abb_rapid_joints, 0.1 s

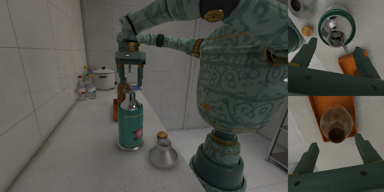R joints 116 56 -111 80 -112 107 78, 527 -403 287, 0 0 -100, 100 -1 0, 70. L joints 114 4 -108 69 143 -100 144, 525 3 294, 0 1 -100, 80 -60 0, 70. Torso joints 360. Base. Camera 585 541 412, -20 -93 -31, -98 21 2
T_ROB_R: MoveAbsJ [116.0,55.6,-110.7,79.5,-112.1,106.8,78.2], vmax, fine, tool0;
T_ROB_R: g_MoveTo 69.5;
T_ROB_L: MoveAbsJ [114.3,4.1,-107.6,68.7,143.2,-99.6,144.1], vmax, fine, tool0;
T_ROB_L: g_MoveTo 70.3;
Set_torso [359.7];
Set_base [0.0,0.0,0.0];

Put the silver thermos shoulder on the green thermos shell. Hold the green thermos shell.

T_ROB_R: MoveAbsJ [114.6,54.9,-108.7,80.8,-108.7,105.3,80.9], vmax, fine, tool0;
T_ROB_R: g_MoveTo 53.5;
T_ROB_L: MoveAbsJ [115.9,9.0,-107.9,77.2,142.1,-97.7,146.3], vmax, fine, tool0;
T_ROB_L: g_MoveTo 80.3;
Set_base [0.0,-0.1,0.0];
